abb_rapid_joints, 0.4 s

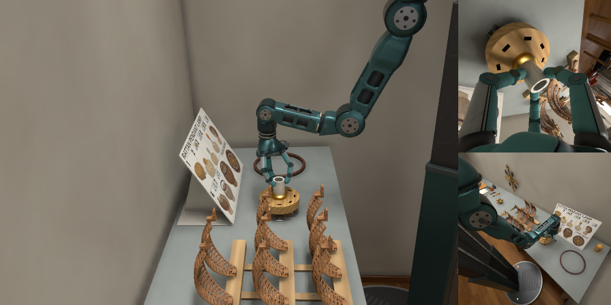R joints -28 16 87 -4 -101 -123, 362 223 110, -50 30 -81, -71 41 58, 36, tips 0 -26 152, 23 13 153, -23 13 152. Torso joints 795. Base. Camera -406 1245 855, 62 -65 -44, -74 -67 -7
MoveAbsJ [-27.8,16.3,87.4,-3.6,-100.9,-122.7], vmax, fine, tool0;
g_MoveTo 36.0;
Set_thumb [0.0,-25.9,152.2];
Set_index [22.8,13.2,152.6];
Set_middle [-23.1,13.4,152.4];
Set_torso [795.0];
Set_base [0.0,0.0,0.0];

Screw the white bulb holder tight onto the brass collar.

MoveAbsJ [-26.3,4.7,103.1,-4.0,-108.3,-75.6], vmax, fine, tool0;
g_MoveTo 21.0;
Set_thumb [0.0,-7.8,144.2];
Set_index [-0.3,-0.9,139.5];
Set_middle [-1.1,0.3,140.5];
